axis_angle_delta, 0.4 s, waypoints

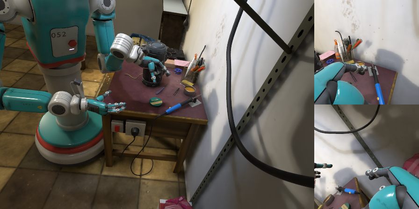R 363 36 550, -4 100 0, 100 4 -7, 63, tips 10 -8 81, 15 69 82, 4 70 83, -7 27 43, -14 26 39. L 407 189 605, 74 10 -67, 14 -99 0, 63, tips 10 8 81, 16 -69 82, 5 -70 83, -6 -27 44, -14 -26 39. Camera 749 -223 928, -49 59 -64, 69 71 14

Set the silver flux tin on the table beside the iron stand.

done
